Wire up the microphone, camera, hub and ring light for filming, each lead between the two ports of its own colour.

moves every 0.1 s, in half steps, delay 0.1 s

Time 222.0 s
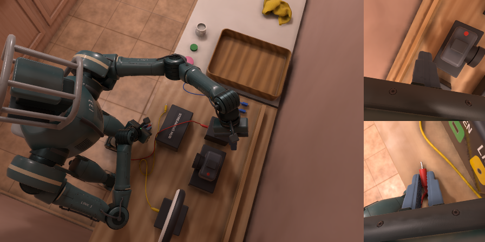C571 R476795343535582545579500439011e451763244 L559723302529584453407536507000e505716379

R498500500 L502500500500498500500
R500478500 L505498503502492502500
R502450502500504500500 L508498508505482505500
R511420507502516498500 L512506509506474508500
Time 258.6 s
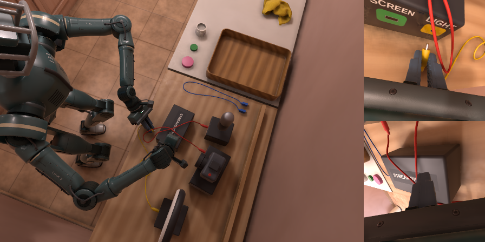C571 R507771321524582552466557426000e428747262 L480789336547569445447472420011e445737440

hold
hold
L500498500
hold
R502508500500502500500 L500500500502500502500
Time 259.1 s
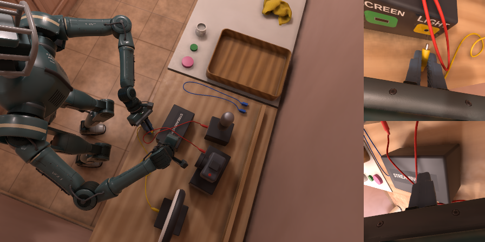C571 R507771321524582552466557426000e428747262 L480789335546568443444472422011e445736439

R503522503 L500500500505500507500
R503530503 L502498500506500512500
R502528500 L504498499507500514500
R500524500 L504498499507500514500
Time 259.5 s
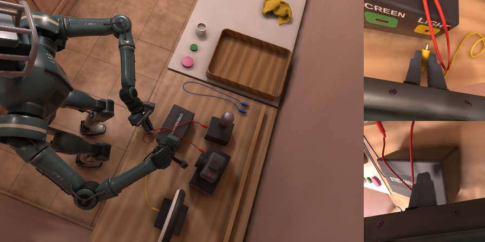C571 R507776321525582552465557426000e428749262 L480789335541573446446471421011e446733437

R500520500 L502498498507500514500
R500524500 L502498500507500514500
L504498499507500514500e503478488
L504498499507500516500
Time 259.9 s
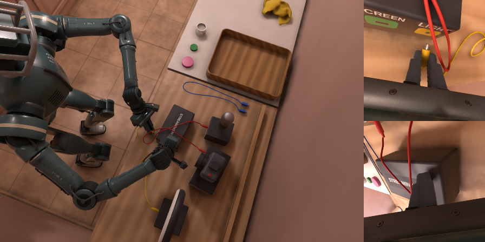C571 R507776321526581553466559427000e427750262 L480788335533580449449470419011e446729434

L504498499507500516500
L504498499507500514500
L504500499507500514500
L504500499507500514500
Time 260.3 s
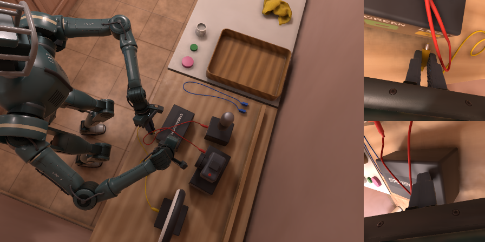C571 R507776321526581553466559427000e427750262 L481788334524585454453469418011e447728431

L504498499507500514500
L504498499507500514500
L504498501507500514500
L504498501507500514500
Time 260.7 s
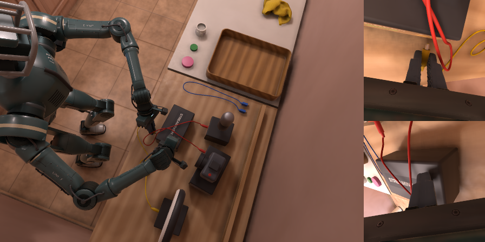C571 R507776321525581553466559427000e427750262 L481787334516589457455468416011e447728428

L502498498505500513500
L502498498505500513500
L502500498506500512500
L505500497
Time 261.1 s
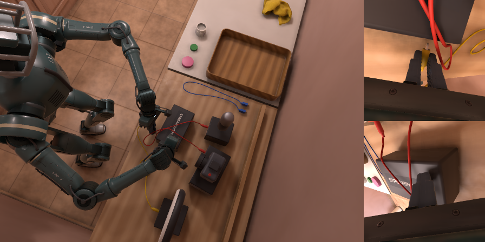C571 R507776321525581553466559427000e427750262 L481787334507592462459467415011e447728423

L507500497502500502500
L511500496
L513502495
L513502495
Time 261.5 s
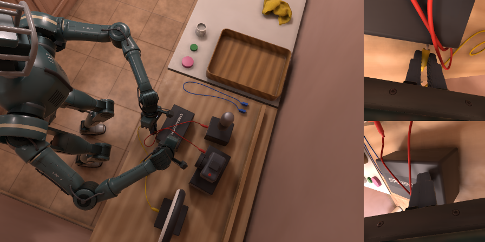C571 R507776321525581553466559427000e427750262 L483786334506592462459468415011e447728421

L513502495
L513502495
L510500494
hold
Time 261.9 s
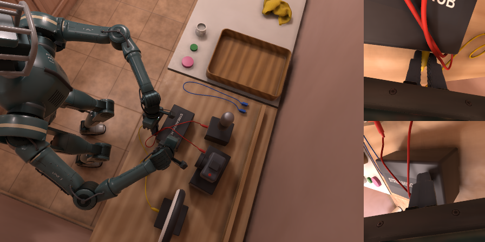C571 R507776321526581553466559427000e427750262 L484787333505593463459468415011e447729420

hold
L512500494
L516500491
R498524502 L521500488
L521500488
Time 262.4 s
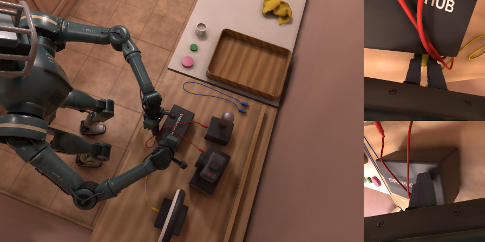C571 R507776321526581553466559427000e427750262 L485787333505593463459468415011e447729419

R497524503 L524500487
R495524503 L525500487
L525500489
R495524505499500506500
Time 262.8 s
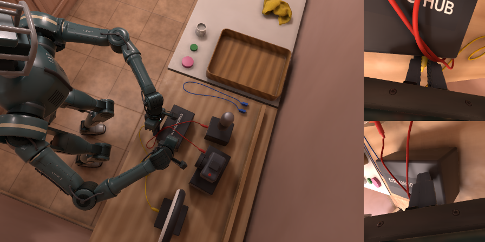C571 R507776321527581552466559426000e427750261 L486787332503593464459468414011e447729416

hold
hold
L521500490495496493500
L518500492
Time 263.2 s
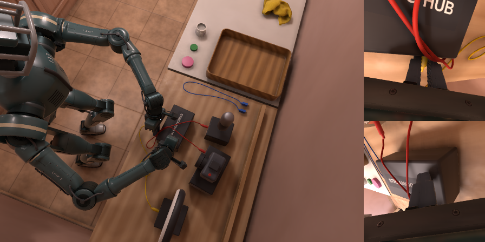C571 R507776321527581552465558427000e427750261 L486787332503593464460468414011e447729416

R497524503 L512500494495496493500
R498524502 L507500497
R500524500 L502500498
L500500500
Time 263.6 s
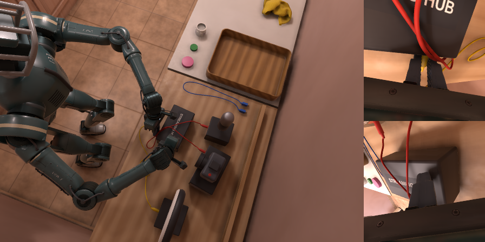C571 R507776321526581553465559427000e427750261 L486787332506593463460468414011e447729418

L498500502
hold
hold
L498500502502500502518
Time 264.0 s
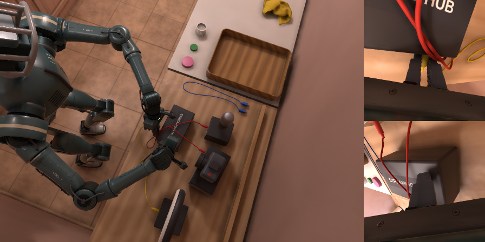C571 R507776321525581553465559427000e427750262 L486787332507592462460468414011e447729419

hold
hold
hold
R500520500 L504498501
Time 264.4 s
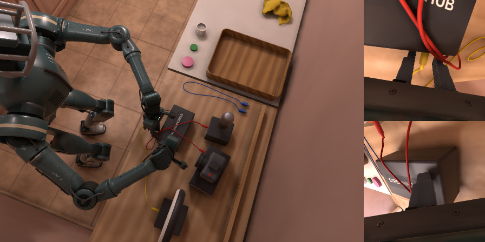C571 R507776321525581553465559427000e427750262 L485786333506593463460468414029e447729419

R500502500 L502476509
R502476498496500501500 L499452522
R503444497491504496500 L495436548502494500500
R503422497486510489500 L492430572503488503500
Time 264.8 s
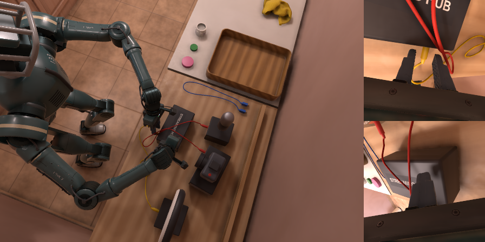C571 R508771320526583550464556425000e429747262 L485778338507593463462468413029e447724425

R503426495481514485500 L490436590505482503500
R506436493477518484500 L489448600507480506500e487456583
R506440493475518484500 L488458606509480506500e481462584
R506444493477518484500 L488466608509480506500e475468584
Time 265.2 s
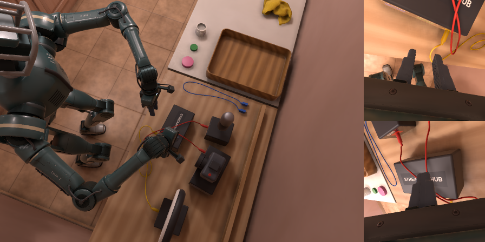C571 R509758319539585535462550422000e430741261 L483767355508594467474471408029e445716438

R503454495480514487500 L487474612508478508500
R503466495484510490500 L487476612506478508500
R503482497491506496500 L486480614506478508500
L487482612508478508500
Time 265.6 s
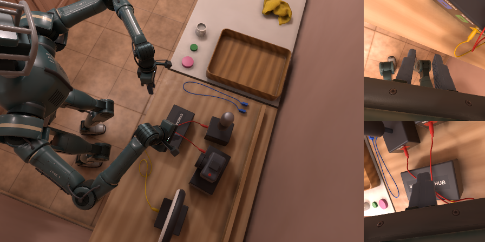C571 R510749318549585519458542420000e432734262 L479760382509596474492475404029e436711461

L487484612508476508500
L486488614508476508500
L486490614506476510500
L486492614506476510500
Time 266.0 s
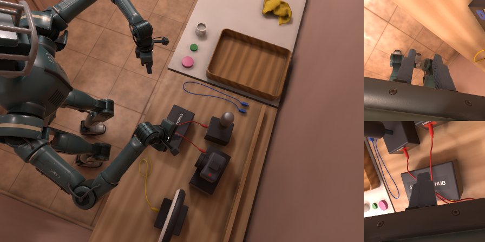C571 R510749318549585519458542420000e432734262 L476757406507598480511480403029e426710476

L486494614506476510500e444500555
L484498613506476510500e444498549
L485498611504476511500
L485500611504476511500
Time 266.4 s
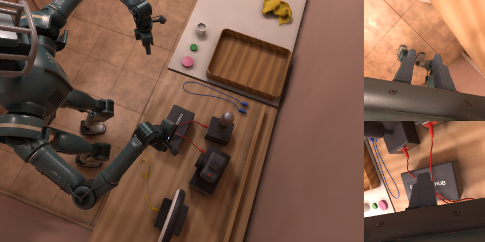C571 R510749318549585519458542420000e432734262 L473756430503599484529484406029e413711487

L486502614504474511500
L486504614506474510500
L485506611504476509500
L485508611502478511500
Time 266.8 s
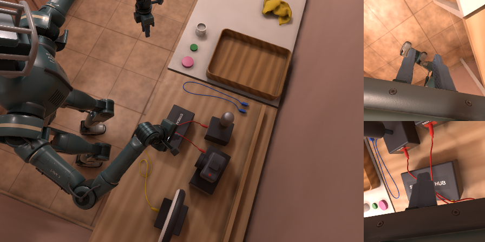C571 R510749318549585519458542420000e432734262 L470757451499599487545489412029e405713492

L484512613502478511500
L485514611502478511500
L485514609502478509500
L487516610502478509500
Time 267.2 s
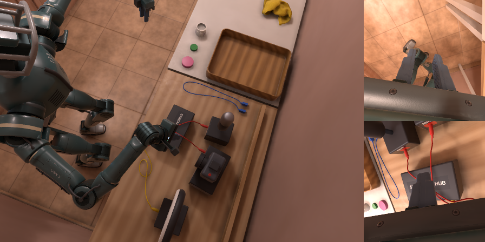C571 R510749318549585519458542420000e432734262 L466760478493599486562493422029e396717497

L485522609502478509500e487502505
L486526608500480508500e493500503
L487526602500482508500
L489530594500484508500
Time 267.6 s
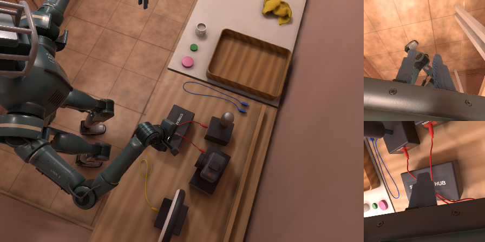C571 R510749318549585519458542420000e432734262 L463764498490598485572497431029e394718497

L491526574501486504500
L493520550502490502500
L497510524
L501504506
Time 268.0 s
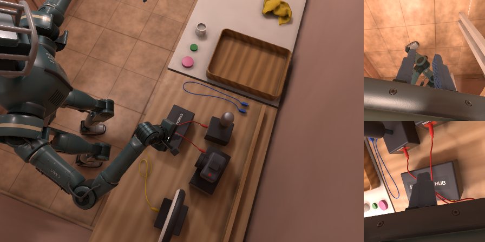C571 R510749318549585519458542420000e432734262 L460769513488598484578499438029e397719497

hold
hold
hold
B501502496
B502505488
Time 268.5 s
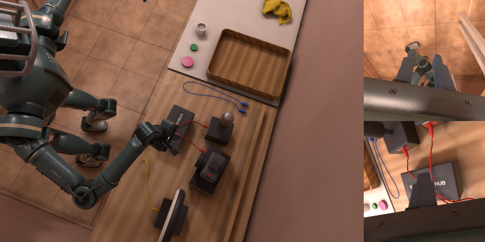C571 R510749318549585519458542420000e432734262 L461769513488598484578500437029e397719497

B503509479
B504513471
B506516463
B507520456
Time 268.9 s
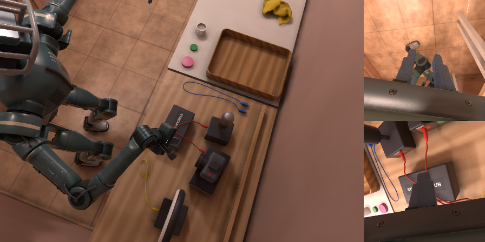C571 R507749312550585516452542423000e425734262 L472769509487598485573500432029e409719498

B508523449
B509525442
B511528436
B512530431
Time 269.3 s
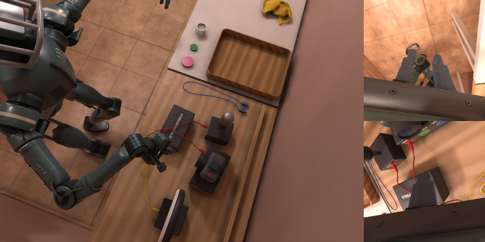C571 R502749301552585509442542430000e415734262 L493769501485598487564500423029e427719499

B512532426
B513534422
L500500500 B514535419
B515536417
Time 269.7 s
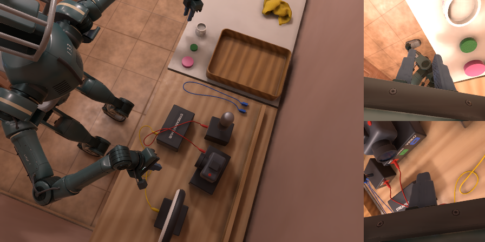C571 R488749283552585496427542446000e392734267 L528769479482598491543500410029e469719491

B515536416
B514536416
B514536416
B514536417
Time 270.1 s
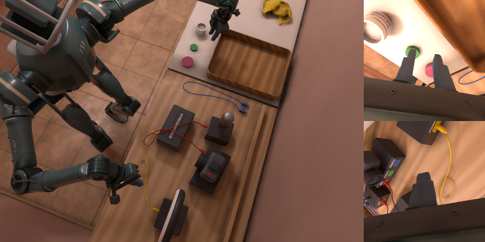C571 R470749268550585483416542466000e373734277 L558769449480598496519500402029e503719475

B514535420
B513533423
B512532427
B512530431
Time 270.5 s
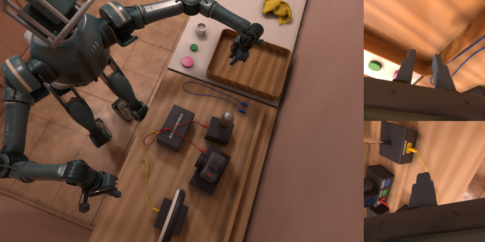C571 R450749259544585472410542486000e358734291 L578769414480598501496500400029e530719453

B511527437
B509525443
B508522450
B507519457
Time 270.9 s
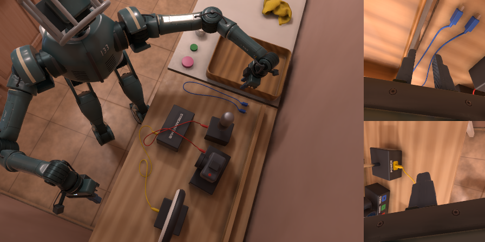C571 R434749256538585464409542503000e349734302 L587769384480598504477500403029e547719433

B505515465
B504512472
B503508481
B502505489
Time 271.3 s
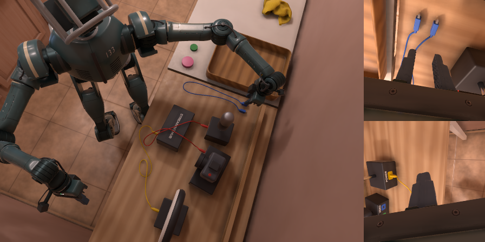C571 R424749255535585461410542512000e345734309 L590769368481598506468500405029e553719422

hold
hold
hold
hold
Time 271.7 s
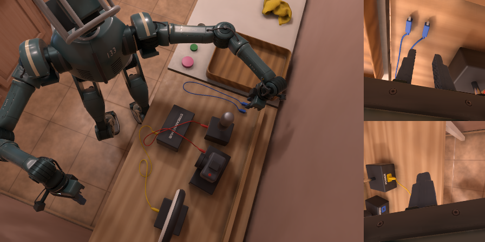C571 R423749255534585460410542513000e345734309 L591769366481598506467500406029e554719421

L499524504
L500548508
L501558506
L500550502502498500500
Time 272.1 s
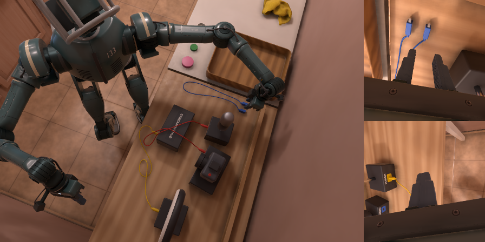C571 R423749255534585460410542513000e345734309 L591776367481598506467500406029e554721422

L500530502
L500510502500500500500
hold
hold
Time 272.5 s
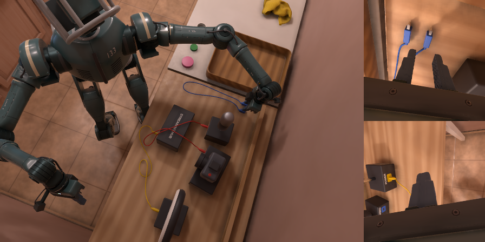C571 R423749255534585460410542513000e345734309 L590781367480598507467500406029e554722422

L512522492
L522544486500502500500
L519552488
L514548493500502500500
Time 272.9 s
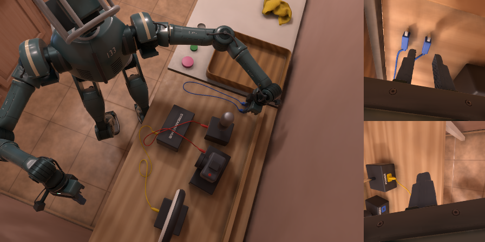C571 R423749255534585460410542513000e345734309 L593787365480598507466500406029e554725416

L507540495
L502534498
L502520500
L500506500
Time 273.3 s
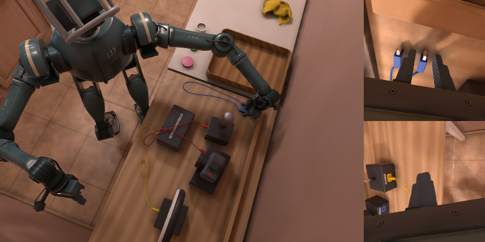C571 R423749255534585460410542513000e345734309 L594795365480598507466500406029e554727414

hold
hold
L500500500500500500471
hold
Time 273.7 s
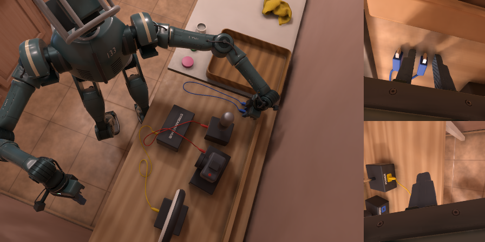C571 R423749255534585460410542513000e345734309 L594795365480598507466500406029e554727414

hold
hold
hold
hold
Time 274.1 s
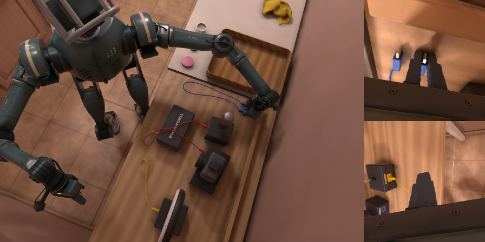C571 R423749255534585460410542513000e345734309 L594795365480598507466500406011e554727414

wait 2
R500500500500500500538 L500474500
L496446501498502500500
L474426504490508500500
L452418505484512500500
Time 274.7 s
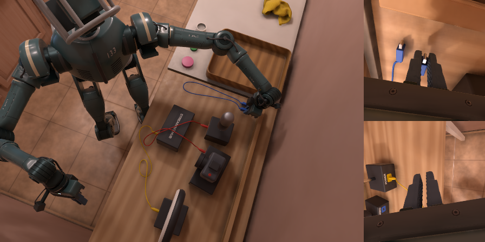C571 R423749255534585460410542513017e345734309 L592786365481598505464497407011e554724419

L437416504479516501500
R503498503 L431418497477518503500
R517492514498496500500 L427422489474520504500
R537482529494492499500 L424424485474520506500
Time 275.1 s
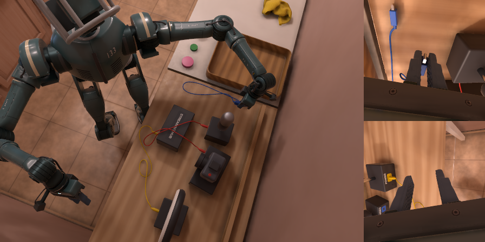C571 R425748256535585460410542512038e346734309 L578768364481598490452482414011e553722435

R557476546492486498500 L419428479474520506500
R571474559490484498500 L416432475473522508500
R579476567489480495500 L413438468473522510500
R583478568489478495500 L412442462473522510500
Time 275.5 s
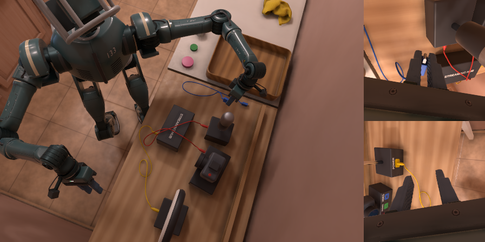C571 R437743266540582459410544501038e350733308 L563755360475594477442466426011e552723440

R583482568489478495500 L411446457473522512500
R582484570489478493500 L410450453474522515500
R582488570487478493500 L410456447474522515500
R582490570487476493500 L409462442474522515500
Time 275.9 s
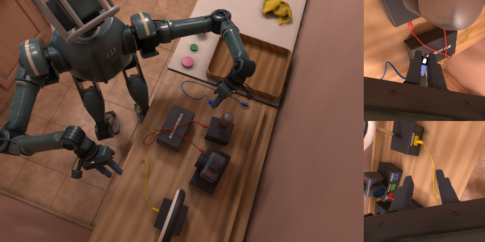C571 R456739283551576459414547480038e362733306 L541743349461584463435446447011e552722439

R582490572488476491500 L411470439476522515500e503486470
R582490574490476491500 L413478433478522517500e505482460
R582494574490476491500 L418484428478520517500
R582494572490476490500 L423498423480518518500
